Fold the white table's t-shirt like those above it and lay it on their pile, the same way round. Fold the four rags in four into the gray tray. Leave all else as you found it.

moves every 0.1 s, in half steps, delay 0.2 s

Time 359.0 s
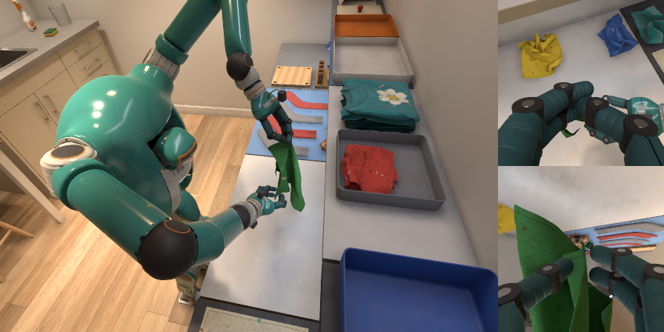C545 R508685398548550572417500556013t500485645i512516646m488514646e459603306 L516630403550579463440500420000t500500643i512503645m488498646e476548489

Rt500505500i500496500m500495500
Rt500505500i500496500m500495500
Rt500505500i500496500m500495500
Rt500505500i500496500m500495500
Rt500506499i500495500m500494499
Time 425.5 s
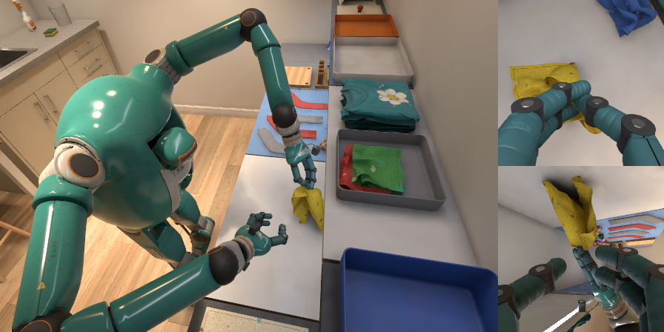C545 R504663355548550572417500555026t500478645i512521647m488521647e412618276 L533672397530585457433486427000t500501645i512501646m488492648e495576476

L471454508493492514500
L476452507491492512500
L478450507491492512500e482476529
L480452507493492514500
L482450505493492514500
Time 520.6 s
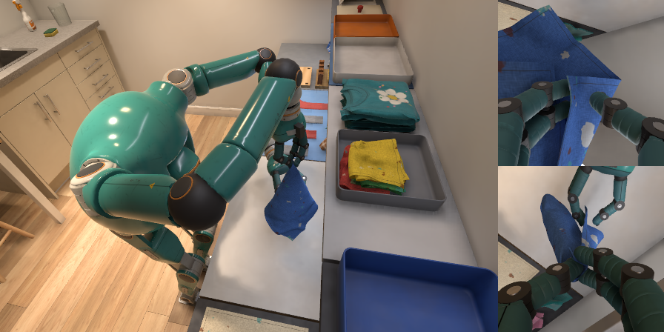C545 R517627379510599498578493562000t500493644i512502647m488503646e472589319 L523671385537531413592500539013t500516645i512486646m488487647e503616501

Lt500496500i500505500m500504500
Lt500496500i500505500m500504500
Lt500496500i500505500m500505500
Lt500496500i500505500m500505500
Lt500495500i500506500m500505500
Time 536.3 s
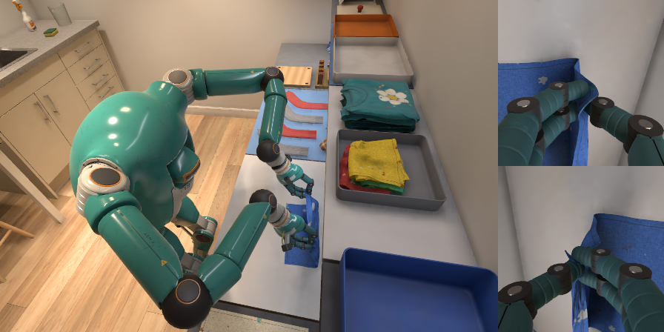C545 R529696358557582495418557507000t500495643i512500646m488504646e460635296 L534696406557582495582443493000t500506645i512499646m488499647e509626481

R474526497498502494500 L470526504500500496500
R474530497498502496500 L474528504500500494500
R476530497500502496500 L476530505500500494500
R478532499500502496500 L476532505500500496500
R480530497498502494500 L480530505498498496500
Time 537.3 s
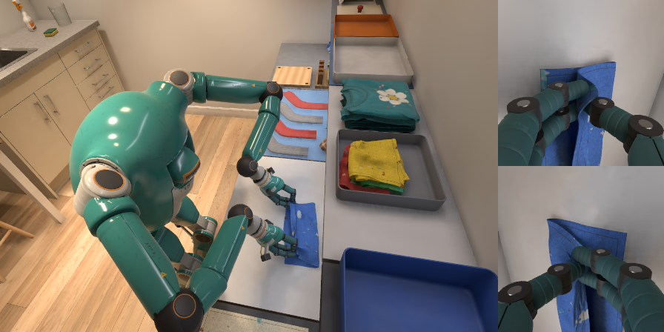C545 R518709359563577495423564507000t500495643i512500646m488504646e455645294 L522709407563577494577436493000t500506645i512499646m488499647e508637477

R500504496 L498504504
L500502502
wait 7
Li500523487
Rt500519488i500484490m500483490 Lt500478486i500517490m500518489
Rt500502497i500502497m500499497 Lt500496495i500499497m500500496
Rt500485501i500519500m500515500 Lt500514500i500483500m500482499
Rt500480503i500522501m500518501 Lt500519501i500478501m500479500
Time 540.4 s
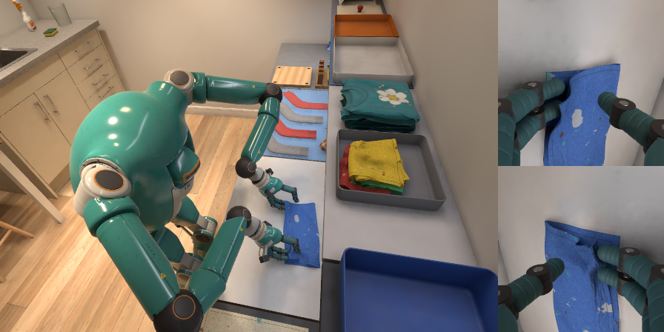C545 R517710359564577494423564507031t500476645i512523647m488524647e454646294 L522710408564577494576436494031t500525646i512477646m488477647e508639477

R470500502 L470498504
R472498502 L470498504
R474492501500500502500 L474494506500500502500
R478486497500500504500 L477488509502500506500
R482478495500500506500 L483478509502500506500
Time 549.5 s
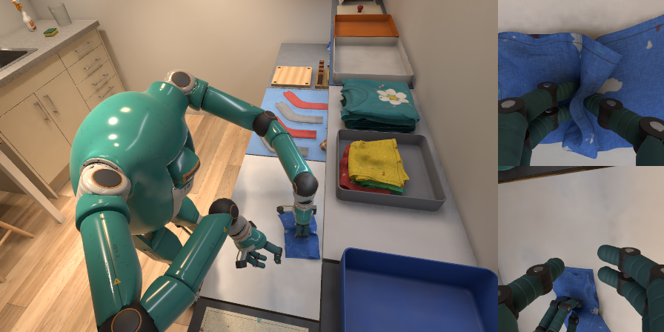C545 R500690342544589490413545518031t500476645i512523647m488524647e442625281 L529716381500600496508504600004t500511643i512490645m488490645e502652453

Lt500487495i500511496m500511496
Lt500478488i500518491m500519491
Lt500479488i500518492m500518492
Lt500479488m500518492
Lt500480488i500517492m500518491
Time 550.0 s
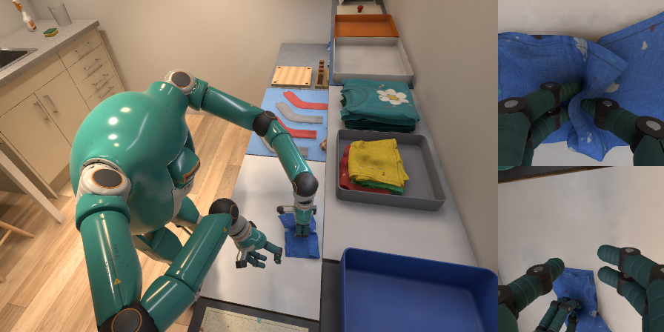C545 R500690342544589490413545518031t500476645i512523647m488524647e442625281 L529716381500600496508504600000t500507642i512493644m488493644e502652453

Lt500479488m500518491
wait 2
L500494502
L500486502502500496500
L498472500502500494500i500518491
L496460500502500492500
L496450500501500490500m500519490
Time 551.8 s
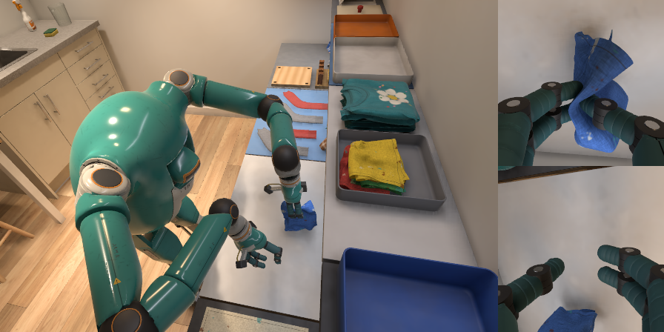C545 R500690342544589490413545518031t500476645i512523647m488524647e442625281 L524686382518598497517500599000t500507642i512494644m488494644e507639457

L490468501506526494500
L490468501506526494500
L490470501506526494500
L490472501506526494500
L490472499506526494500
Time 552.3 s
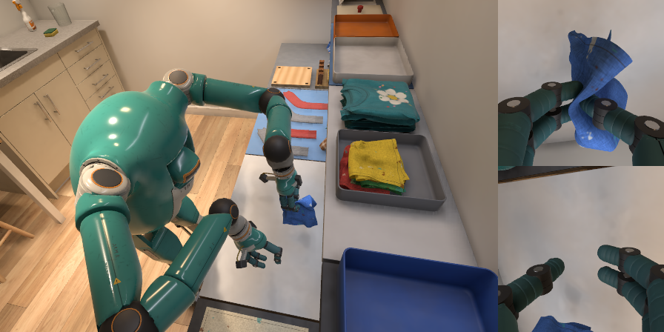C545 R500690342544589490413545518031t500476645i512523647m488524647e442625281 L522677382523597497540493591000t500507642i512494644m488494644e509633457

L492474500504526494500
L492474500504526492500
L492474502506526492500
L492474502506526494500
L492474502506526494500e504462506
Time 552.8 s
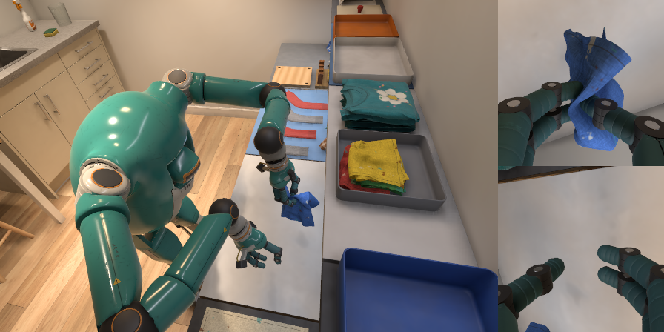C545 R500690342544589490413545518031t500476645i512523647m488524647e442625281 L519670382529596496560486578000t500507642i512494644m488494644e509628457

L492476502506526494500e504450506
L492474500506526494500e502458506
L492472500506526494500
L492472500504526492500
L494474502505526490500
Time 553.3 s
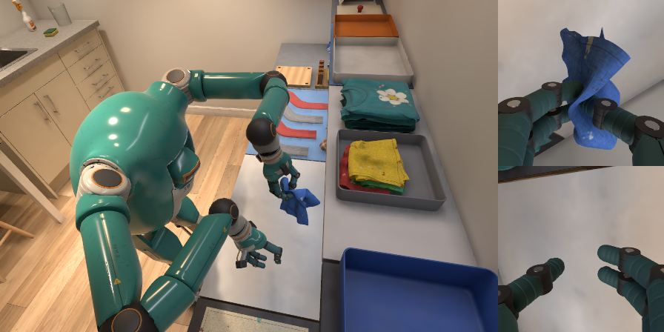C545 R500690342544589490413545518031t500476645i512523647m488524647e442625281 L517663382533594494577478560000t500507642i512494644m488494644e510618459

L494474502507524490500
L494474500507524490500
L494474500505526490500
L494472502505526490500
L494474502507524490500
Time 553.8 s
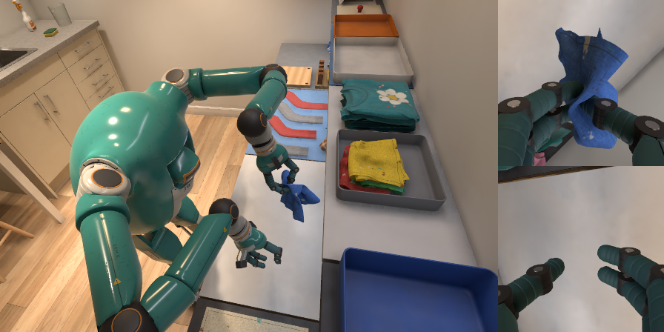C545 R500690342544589490413545518031t500476645i512523647m488524647e442625281 L516656382539592490586468539000t500507642i512494644m488494644e510613460

L494476502507524490500
L494474500507524490500
L494474500505526490500
L494476502505526490500
L496476502507524490500
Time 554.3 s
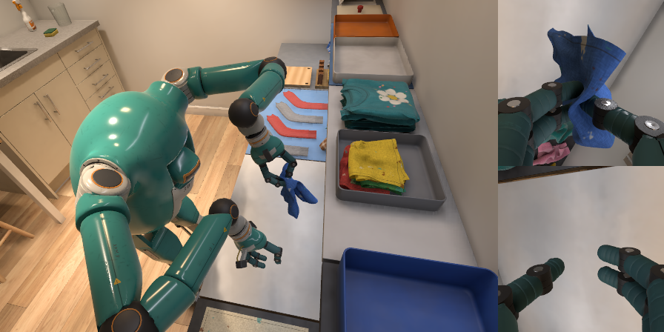C545 R500690342544589490413545518031t500476645i512523647m488524647e442625281 L514648382544589485589458516000t500507642i512494644m488494644e510608461

L496474500507524490500
L496476500505524490500
L496478502504524492500
L496482502504520492500
L498486500504514494500
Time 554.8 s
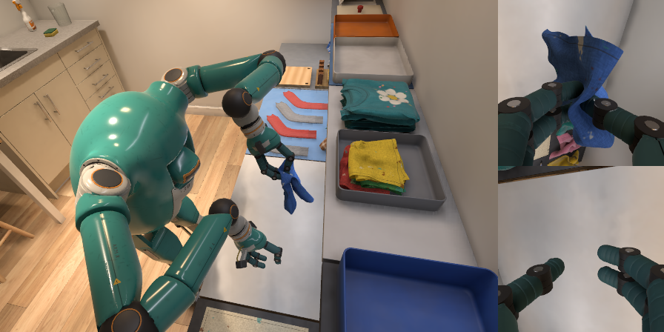C545 R500690342544589490413545518031t500476645i512523647m488524647e442625281 L513642382548585479586450493000t500507642i512494644m488494644e509604464

L500490500502510496500
hold
L500500500500502500500
L500500500
hold
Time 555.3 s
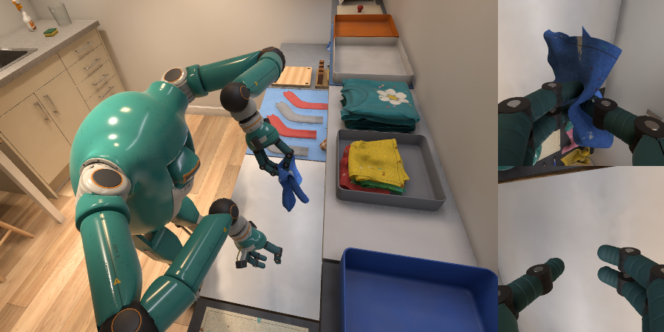C545 R500690342544589490413545518031t500476645i512523647m488524647e442625281 L513639382549584476583447483000t500507642i512494644m488494644e509602466

hold
hold
hold
hold
hold
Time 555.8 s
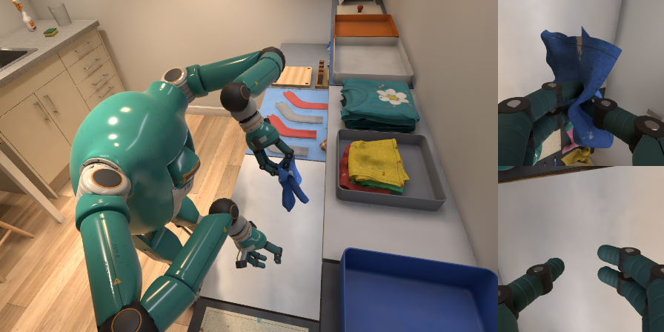C545 R500690342544589490413545518031t500476645i512523647m488524647e442625281 L513639382548584476583447483000t500507642i512494644m488494644e509602466

hold
hold
hold
hold
hold
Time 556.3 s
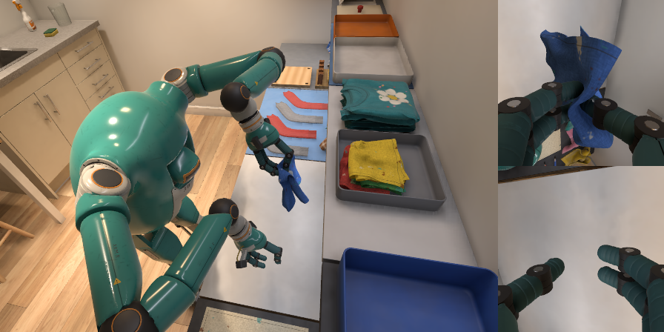C545 R500690342544589490413545518031t500476645i512523647m488524647e442625281 L513639382548584476583447483000t500507642i512494644m488494644e509602466

hold
L498492500500500498500
L498482498500500496500
L498470498498500494500
L500462498498500492500
L498454498499500490500
L498450496499500490500
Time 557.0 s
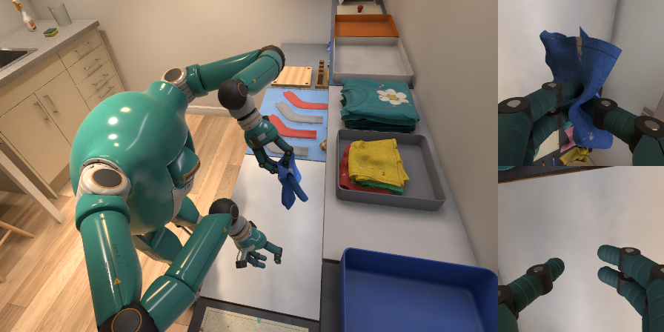C545 R500690342544589490413545518031t500476645i512523647m488524647e442625281 L512634382551582475581444484000t500507642i512494644m488494644e508598465

L498448496497500490500
L498448498497500490500
L498446498499500490500
L498448496499500490500
L498448496499500490500e486464497
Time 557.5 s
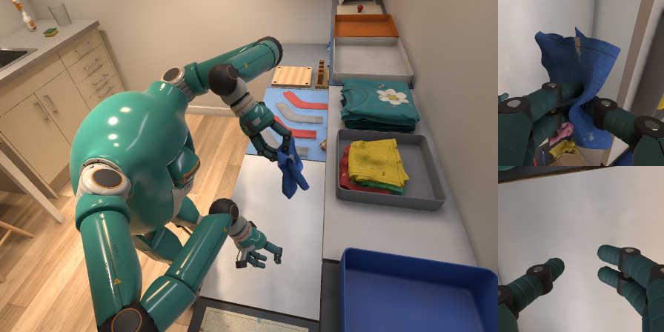C545 R500690342544589490413545518031t500476645i512523647m488524647e442625281 L512620381559576473576436485000t500507642i512494644m488494644e505590464

L500446496499500490500e482454503
L504444494497500490500e477450509
L508444492497500490500e480458505
L512448495499500490500
L514442493499500488500
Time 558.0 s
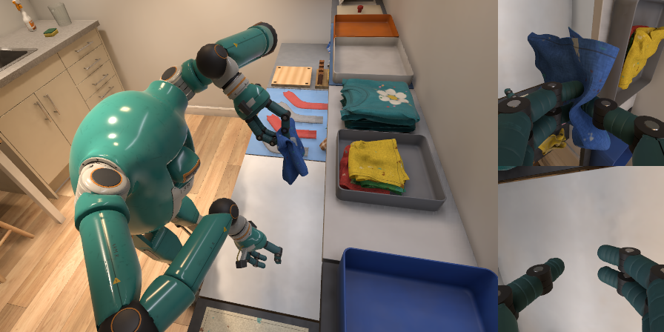C545 R500690342544589490413545518031t500476645i512523647m488524647e442625281 L513606380566570472570429486000t500507642i512494644m488494644e501580464

L518450493499500490500
L519454491497500490500
L521458491497500490500
L523464491499500490500
L529468490498500492500
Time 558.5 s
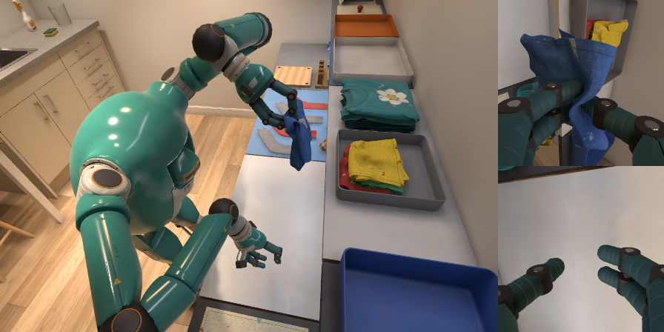C545 R500690342544589490413545518031t500476645i512523647m488524647e442625281 L517593378571564471563424488000t500507642i512494644m488494644e498575463

L535470488498500494500
L541472486498500496500
L545474485498500494500
L549478485
L553480483498502494500
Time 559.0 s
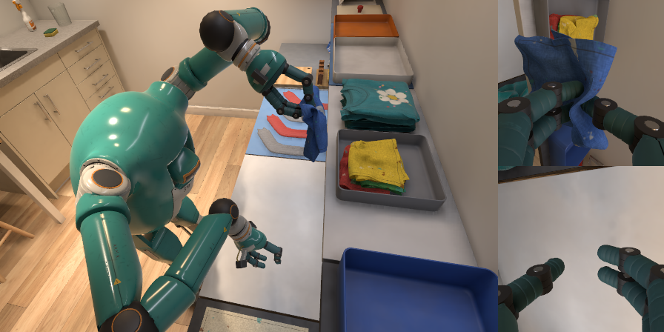C545 R500690342544589490413545518031t500476645i512523647m488524647e442625281 L526584375575559470558420489000t500507642i512494644m488494644e497573461

L555484485498502494500
L555488485498500494500
L553494487
L553498487500500496500
L551500487500500496500
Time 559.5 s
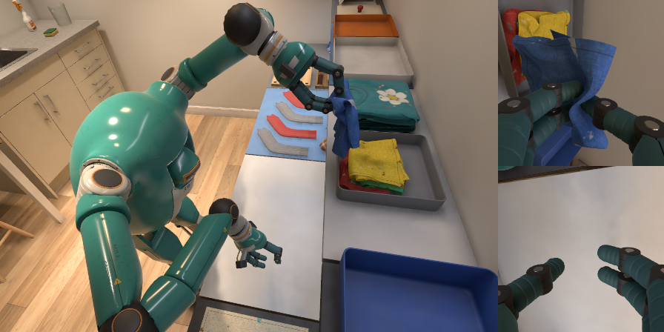C545 R500690342544589490413545518031t500476645i512523647m488524647e442625281 L540579371578555469554417489000t500507642i512494644m488494644e497575458

L551502487498500496500
L553502487
L553504487
L553504489500500496500
L551506489
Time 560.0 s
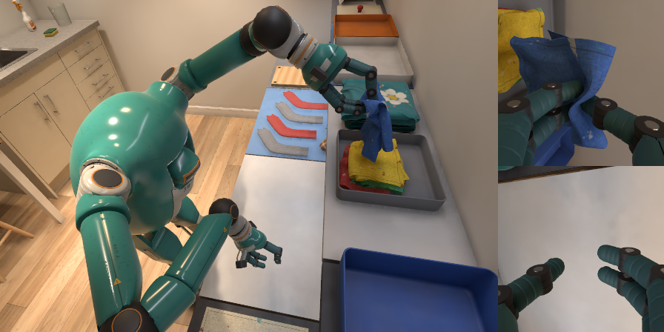C545 R500690342544589490413545518031t500476645i512523647m488524647e442625281 L554579367579553469552415490000t500507642i512494644m488494644e498578453

L551508489498500498500
L549510489498500498500
L545514491498500496500
L535516492
L526516496500500498500
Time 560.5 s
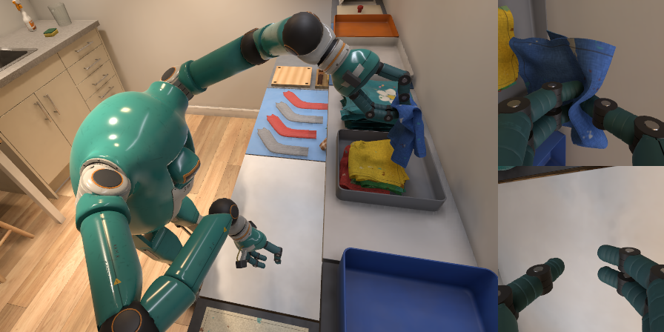C545 R500690342544589490413545518031t500476645i512523647m488524647e442625281 L568581364580551469551415490000t500507642i512494644m488494644e498581446

L518512497500500498500
L510506499
L502502500
hold
L500500500
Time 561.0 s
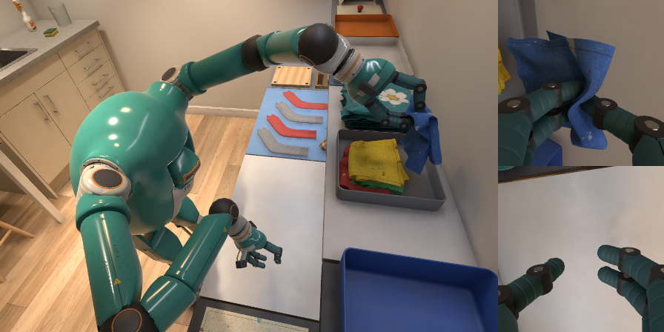C545 R500690342544589490413545518031t500476645i512523647m488524647e442625281 L575584363581550469549413490000t500507642i512494644m488494644e499584444

hold
hold
hold
hold
hold
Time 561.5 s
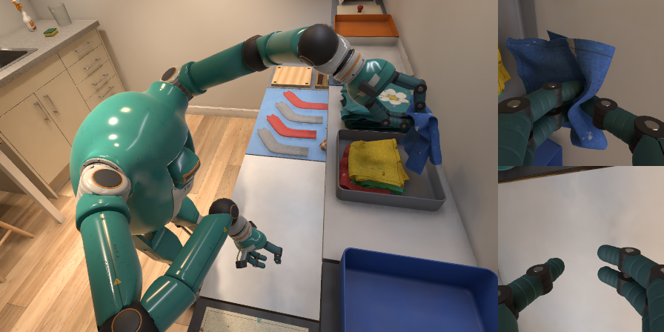C545 R500690342544589490413545518031t500476645i512523647m488524647e442625281 L575584363581550469549413490000t500507642i512494644m488494644e499584444

hold
hold
hold
hold
hold
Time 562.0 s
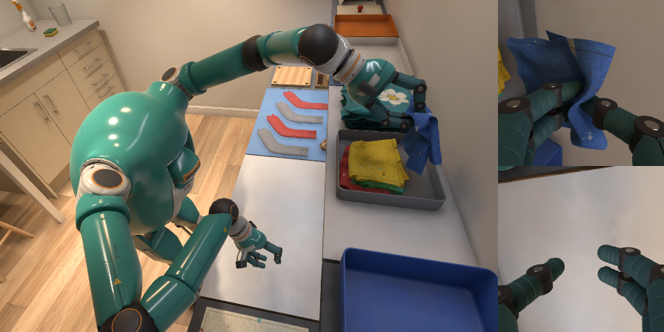C545 R500690342544589490413545518031t500476645i512523647m488524647e442625281 L575584363581550469549413490000t500507642i512494644m488494644e499584444

hold
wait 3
L500504500
L500510500
L500518502
L500526502
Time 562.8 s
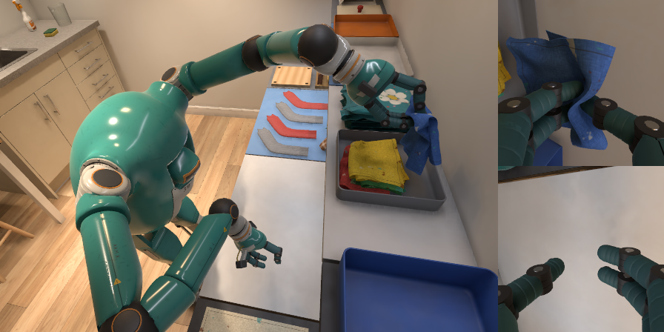C545 R500690342544589490413545518031t500476645i512523647m488524647e442625281 L575585363581549469549413490000t500507642i512494644m488494644e499584444

L500530502
L500530502
L498528502500500502500
L494530502
L488528503502500504500
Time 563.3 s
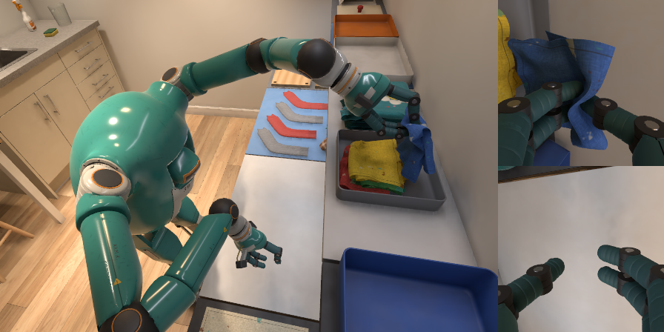C545 R500690342544589490413545518031t500476645i512523647m488524647e442625281 L575592363581550469549413490000t500507642i512494644m488494644e501587447

L482528505502500506500
L478524503502500508500
L478522503502500508500
L478520505503500512500
L476520507503500516500
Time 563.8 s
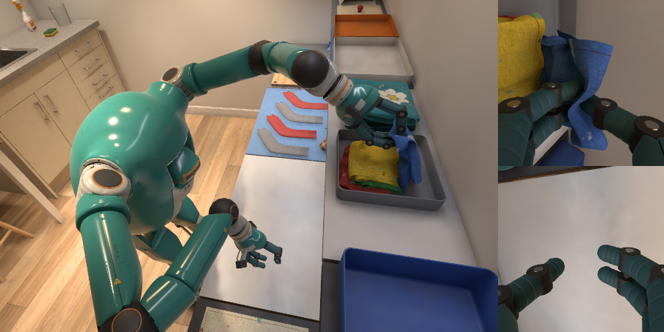C545 R500690342544589490413545518031t500476645i512523647m488524647e442625281 L570599364578554469554416490000t500507642i512494644m488494644e503590450

L476520507503500516500
L476518505505500516500
L478516503505500518500
L480514503503500520500
L484512503503500520500
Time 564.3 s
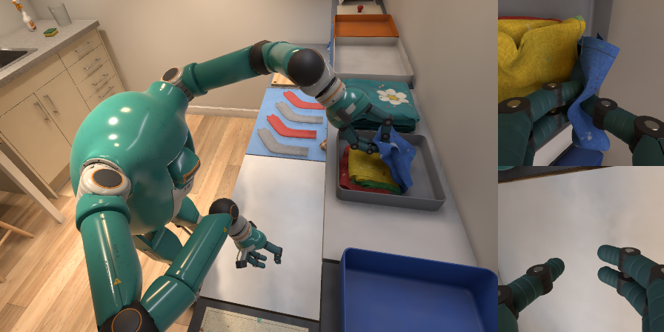C545 R500690342544589490413545518031t500476645i512523647m488524647e442625281 L564604366570566471565425487000t500507642i512494644m488494644e504590451

L486512503505502520500
L486510503505500520500
L488510501505500518500
L492508502503500516500
L494506502503500516500
